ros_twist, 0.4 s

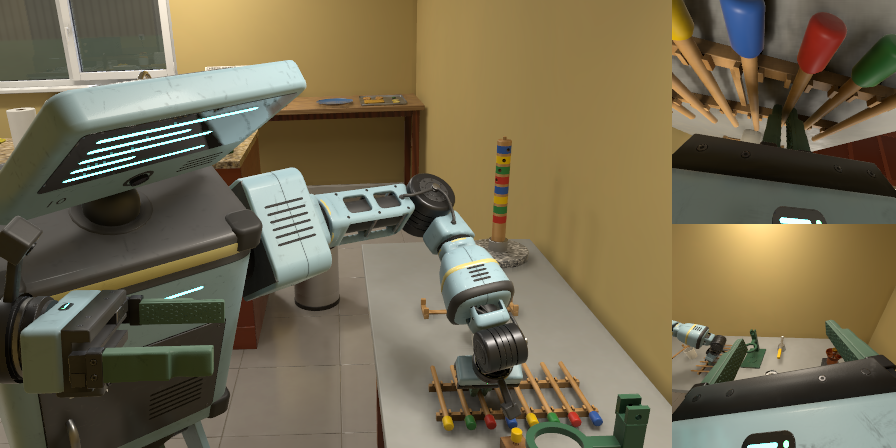R 453 -39 487, 51 85 -7, 85 -49 19, 110. L 235 591 20, -46 35 -82, -60 -80 0, 9. Base. Camera 858 -205 732, -75 56 -34, 61 79 -3

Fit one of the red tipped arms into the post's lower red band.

right_twist: {linear: {x: 0.000, y: 0.000, z: 0.000}, angular: {x: 0.00, y: 0.00, z: 0.00}}
right_gripper: {position: 0.110}
left_twist: {linear: {x: 0.009, y: -0.002, z: 0.068}, angular: {x: -0.11, y: -0.05, z: 0.15}}
left_gripper: {position: 0.000}
cmd_vel: {linear: {x: 0.000, y: 0.000}, angular: {z: 0.000}}
